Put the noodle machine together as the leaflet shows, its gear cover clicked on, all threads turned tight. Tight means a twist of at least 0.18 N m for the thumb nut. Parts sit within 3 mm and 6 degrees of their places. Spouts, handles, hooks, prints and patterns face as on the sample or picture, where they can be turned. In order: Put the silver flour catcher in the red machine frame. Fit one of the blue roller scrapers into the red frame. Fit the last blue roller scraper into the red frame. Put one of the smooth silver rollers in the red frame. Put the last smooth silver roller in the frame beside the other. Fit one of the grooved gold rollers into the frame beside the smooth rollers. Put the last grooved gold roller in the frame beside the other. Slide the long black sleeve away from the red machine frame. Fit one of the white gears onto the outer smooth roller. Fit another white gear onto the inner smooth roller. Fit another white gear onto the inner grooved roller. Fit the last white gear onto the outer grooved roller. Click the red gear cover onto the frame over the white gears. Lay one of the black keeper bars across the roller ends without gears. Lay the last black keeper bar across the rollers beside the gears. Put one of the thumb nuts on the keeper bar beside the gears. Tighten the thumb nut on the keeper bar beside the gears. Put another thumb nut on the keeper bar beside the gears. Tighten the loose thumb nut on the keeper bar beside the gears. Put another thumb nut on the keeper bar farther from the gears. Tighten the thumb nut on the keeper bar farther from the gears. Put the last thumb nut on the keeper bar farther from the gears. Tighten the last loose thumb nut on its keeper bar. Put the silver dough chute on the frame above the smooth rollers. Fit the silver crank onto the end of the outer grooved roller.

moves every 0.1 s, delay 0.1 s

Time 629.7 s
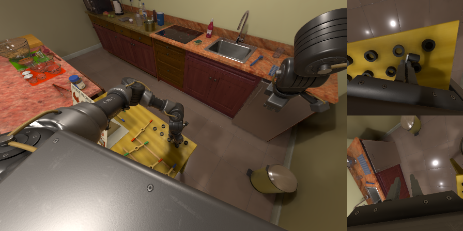C554 R603586326542586527440550437026e612494274 L507686332500600499545499411004e456586348 E522554

L497485498
L493484494
L483487485
L473493477
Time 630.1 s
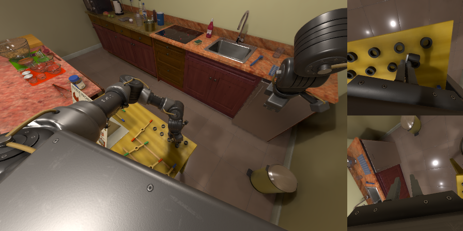C554 R603586326542586527440550437026e612494274 L506681332501600500545499411004e455583349 E522554

L467501473
L469507474
L478513481
L488515489
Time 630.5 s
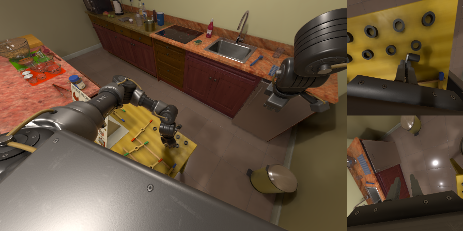C554 R603586327543586527440550437026e612494274 L494681322501600500545499410004e445586349 E522554

L494514495
L499509498
L500505500
hold
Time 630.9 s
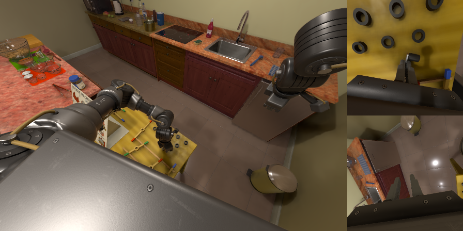C554 R603586326542586527440549437026e612494274 L492686319500600499545499411004e444589347 E522554

hold
hold
L500499500500500500526
hold
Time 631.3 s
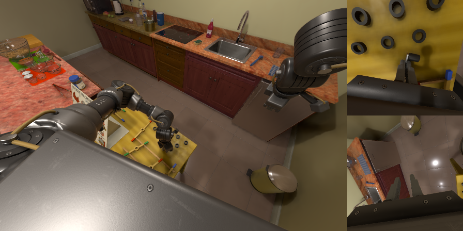C554 R603586326543586527440550437026e612494274 L492686320500600499545499411004e444589347 E522554

hold
hold
hold
hold
L500498500
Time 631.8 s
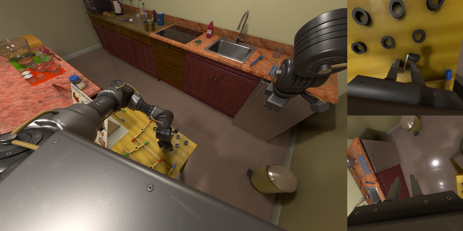C554 R603586327543586527440550437026e612494274 L492686320500600499545499411030e444589347 E522554

L500492500
L500485500
L501485499501506501500e508488505
L502490498501514502500e515489504
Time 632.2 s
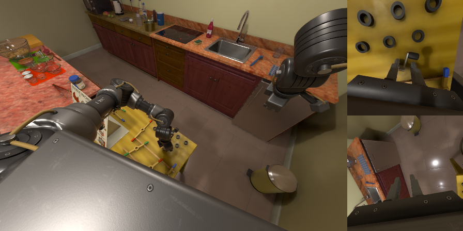C554 R603586327543586527440550437026e612494274 L492682320500600500543500410030e444586348 E522554

L504495498501525504500
L505497498501534505500
L507497498502540506500
L507496498502544506500
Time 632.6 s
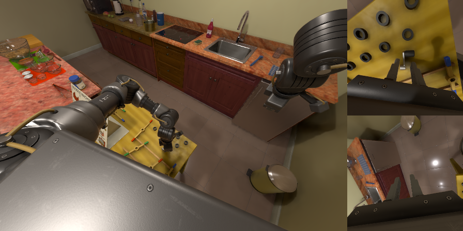C554 R603586326543586527440550437026e612494274 L493680319495600503503503400030e454583349 E522554

L507496498502545506500
L506496498503544506500
L507497498503543506500
L507497499502540506500
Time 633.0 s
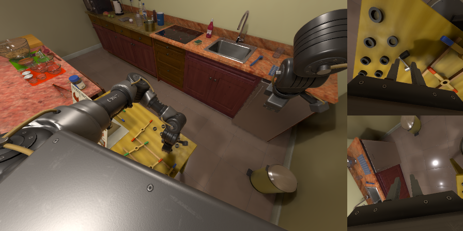C554 R603586327543586527440550437026e612494275 L496679318491599511446504416030e465581348 E522554

L506497499501535505500
L505497499501529504500
L504498499501524503500
L503498499501520503500
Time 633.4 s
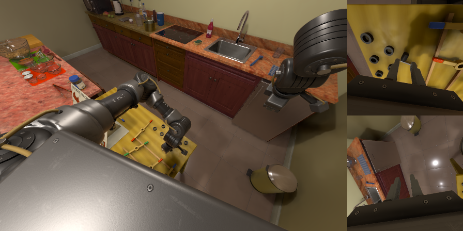C554 R603586327543586527440550437026e612494274 L498678318491598517417501445030e472579347 E522554

L502499499501513502500
hold
hold
hold
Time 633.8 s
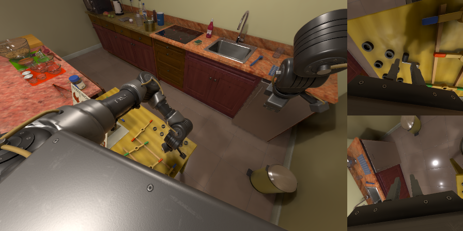C554 R603586327542586527440550437026e612494275 L499678318491598518411500455030e474579346 E522554

L500504500500500500500
L499509500
L499516501e499508497
L499519502
L500519501
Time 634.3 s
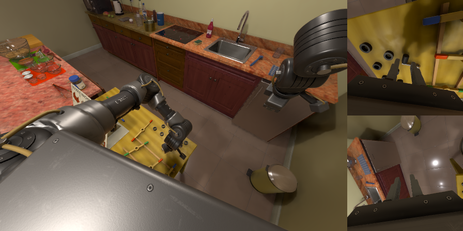C554 R603586327542586527440550437026e612494275 L499682318491598519411500455030e474582345 E522554

L499516501
L499510501
hold
hold
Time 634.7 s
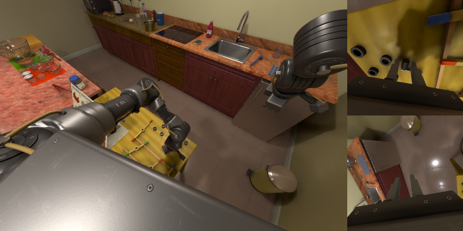C554 R603586326542586527440550437026e612494275 L499688319491598518411500455030e473585344 E522554

hold
L500499500500500500470
hold
hold
hold
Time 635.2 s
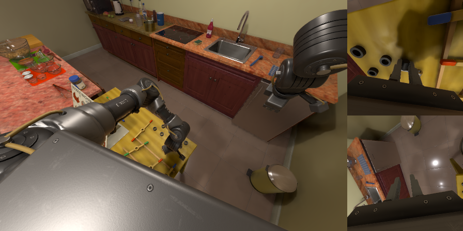C554 R603586327542586527440550437026e612494275 L499687319491598518411500455017e473585344 E522554

L500493500
L500481500500499499500
L501467503501495497500
L501458508502489495500
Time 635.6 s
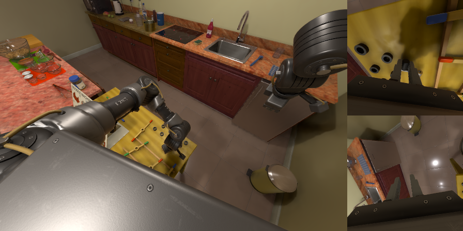C554 R603586326542586527440550437026e612494275 L499681319492598519412502453017e472580346 E522554

L501453514502484493500
L501452520502481492500e490452516
L501451523502481491500e486447516
L501452525501481491500e480449513
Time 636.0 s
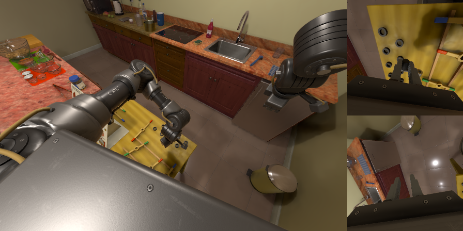C554 R603586326542586527440550437026e612494275 L499665325497598520423511437017e469569351 E522554

L501453526501481490500e471455511
L501454527501481490500
L501454528501481490500
L501454528500481491500
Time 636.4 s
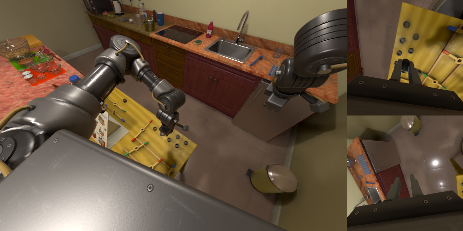C554 R603586327542586527440550437026e612494274 L500644336506597522447522418017e456547356 E522554

L501454528499481491500
L501454528499481490500
L501454528499481490500
L501454528499481490500
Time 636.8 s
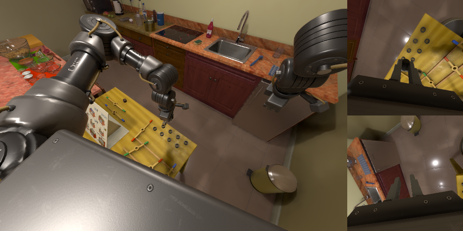C554 R603586326542586527440550437026e612494274 L500626347513596523473526407017e442534355 E522554

L502453528498481490500
L502453528498482490500e471473491
L502454529498482490500e474474490
L501454528497482490500
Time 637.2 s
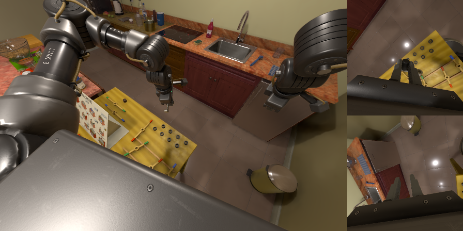C554 R603586326542586527440550437026e612494274 L501608358520595524500525403017e431523352 E522554

L501455528497482490500
L500456527497483490500
L501461524497484491500
L501466520497487493500
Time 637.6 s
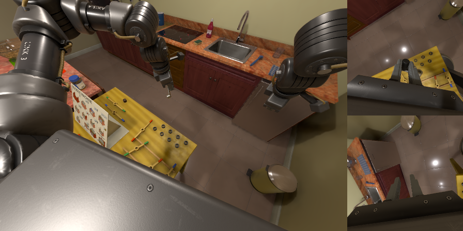C554 R603586327543586527440550437026e612494274 L501591368527593525525518405017e423517349 E522554

L501473516497489494500
L501478513498491495500
L501486509499494497500
L500493504
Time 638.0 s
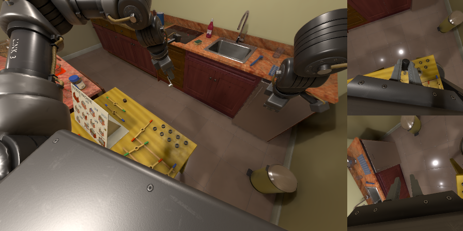C554 R603586327542586527440550437026e612494274 L501583374530592526538513409017e421515347 E522554

hold
L500499500
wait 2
B493500508
B482500523
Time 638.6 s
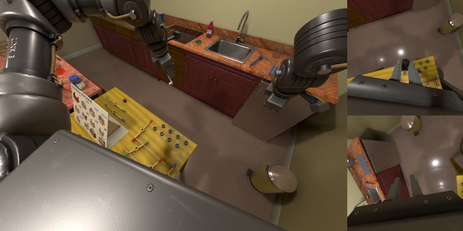C554 R603586326542586527440550437026e612494274 L501582374530592526539513409017e420515346 E522554

R498499498 L497499498500500499500 B468499540
R494496495 B457498555
B448497566
R493495494 L493496493 B442496572
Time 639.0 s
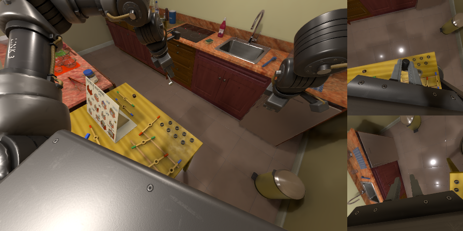C554 R602587326542587527439549437026e608494273 L501583374530592525539513409017e415515341 E522554

L497497495 B440496574
R502500498 B443496570
B448497564
B457498553
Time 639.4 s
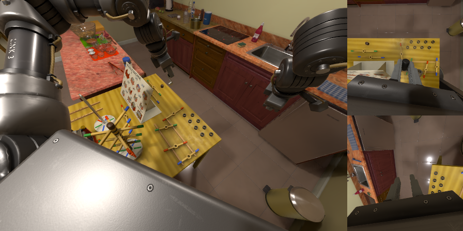C554 R603585327543586527440550438026e611494276 L501582374531592526539513409017e418515344 E522554

R504502502 B467498540
L503501503 B479499526
R502501502 B493499510
R504502502 L505502504 B507500507
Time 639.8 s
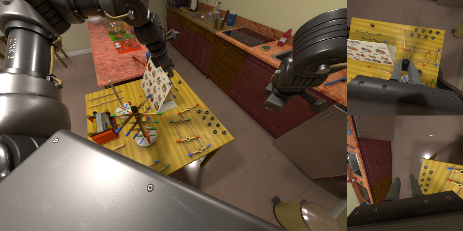C554 R603585327543586528440550438026e613494276 L501582374531591526539513409017e422515348 E522554

B522500515
R505504505 B535500528
L500503505 B546501537
R497501506 B554502546
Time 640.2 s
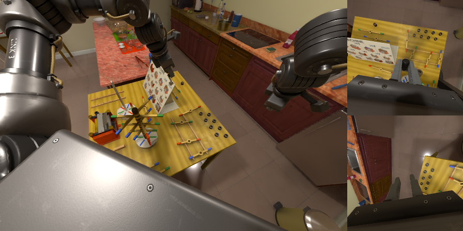C554 R603586327542586528440550438026e611494280 L501582374530592526539514409017e419515350 E522554

R495500504 L495502503 B560503550
B562503549
B562503548
B559502545
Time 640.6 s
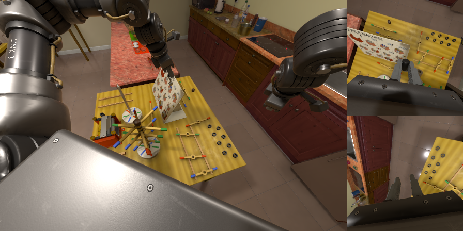C554 R603586326543586527440550437026e613494279 L501582374530592526539513409017e420515348 E522554

B552502540
B543501533
L498498498 B531501525
R498497496 L498497496 B517500513
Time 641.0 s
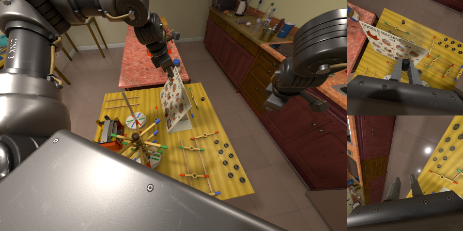C554 R603586326542587527440549437026e611494273 L501583374530592525539513409017e419515346 E522554

R500497494
L501496493
hold
R501500498
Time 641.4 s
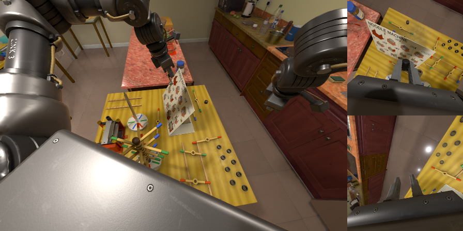C554 R603586327543586527440550437026e613494275 L501582374530592526539513409017e421515348 E522554

hold
hold
hold
hold
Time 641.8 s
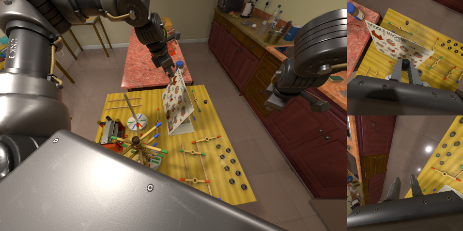C554 R603586326542586527440549437026e612494274 L501582374530592526539513409017e420515347 E522554

hold
hold
hold
L489505497498497500500
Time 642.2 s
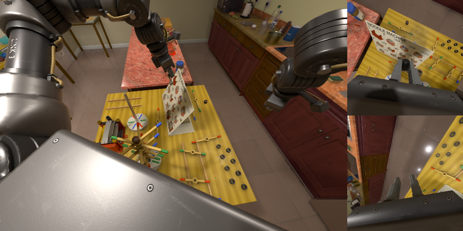C554 R603586327542586528440550438026e612494275 L501582374530592526539513409017e421515348 E522554

L476509491496495500500
L462514484494492499500
L453516479492490499500e461508487
L448518477491488500500e457506483
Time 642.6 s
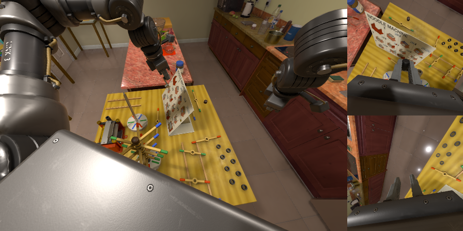C554 R603586326542586527440549437026e612494274 L491586370529593523546508411017e409518344 E522554

L447519477491487500500e456507480
L446522478491487501500
L447523481491487501500
L446525484491487501500
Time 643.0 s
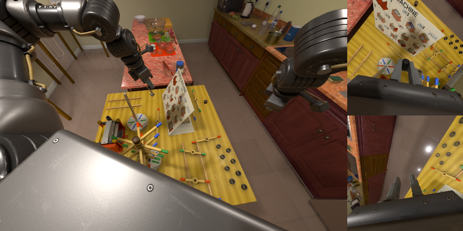C554 R603586326542586527440550437026e612494275 L471594362526595517560498420017e392523337 E522554

L446527488492487501500
L446529491492487501500
L448531495492487502500
L449533498492487502500
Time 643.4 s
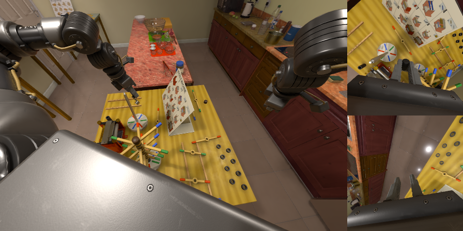C554 R603586326542586527440550437026e612494274 L450605358522597510573490432017e378534327 E522554

L450534503493487503500
L452536506493486503500
L453537509493486503500
L454538512493486502500e493510491
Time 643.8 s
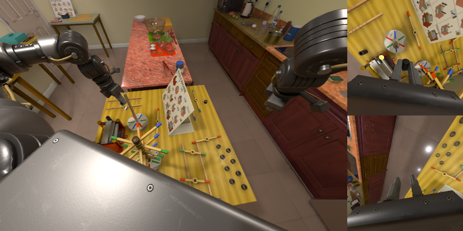C554 R603586326542586527440550437026e612494274 L431618359518598504584487448017e370542320 E522554

L455538514493487503500e498509498
L456538516494487503500
L457538516494487504500
L457538516494486504500
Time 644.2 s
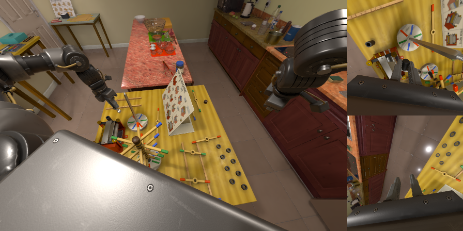C554 R603586326543586527440550437026e612494274 L414633364515599497593485465017e370545320 E522554

L457538516494486504500
L456539516494487504500
L456539516494487505500
L457538515495487505500
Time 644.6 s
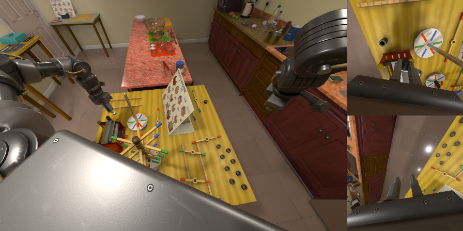C554 R603586326543586527440550437026e612494274 L397648371511599490598488484017e376550327 E522554

L457538513495487505500
L459537511495488505500
L462535507495488505500
L469530500496490505500
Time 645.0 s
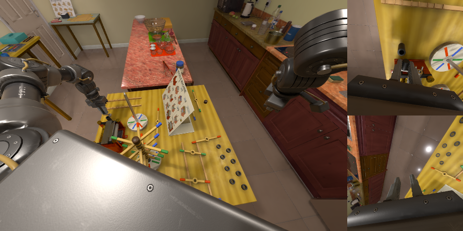C554 R603586326543586527440550437026e612494274 L380663375507598484600493502017e387561336 E522554

L475525493497491504500
L485517486498494503500
L494508482499496502500
L500502487
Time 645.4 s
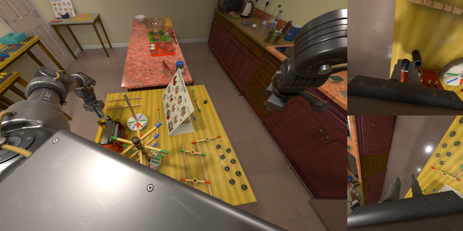C554 R603586326542586527440549437026e612494274 L371672372504598481599499512017e389567336 E522554

hold
L501499499
hold
hold
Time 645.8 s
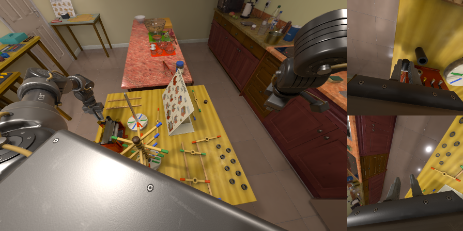C554 R603586326543586527440550437026e612494275 L372672370503598481599499513017e387566335 E522554

L500500499
L500499496499500499500
L501499493
L501499493499499499500
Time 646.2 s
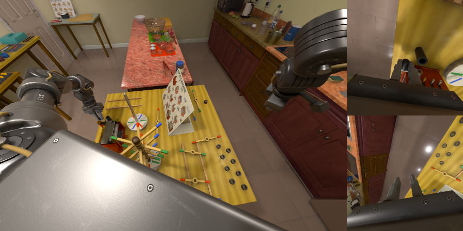C554 R603586326543586527440550437026e612494274 L372672369504598480599499513017e387566334 E522554

L502500493
L501500493
L501500493
L501499493
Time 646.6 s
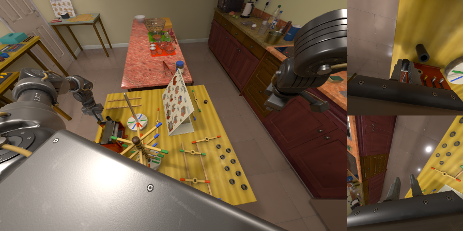C554 R603586326543586527440550437026e612494274 L372672366505598480599498514017e384565332 E522554

L501499493
L501499492
L501500492499501500500
L501500493
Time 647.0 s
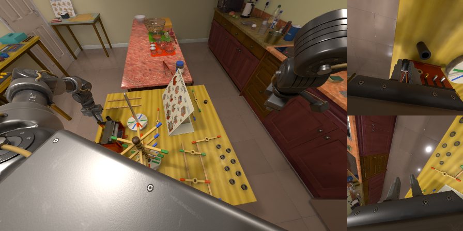C554 R603586326543586527440550437026e612494274 L372672364505598480599498515017e382564330 E522554

hold
L500499498
L500499500
hold
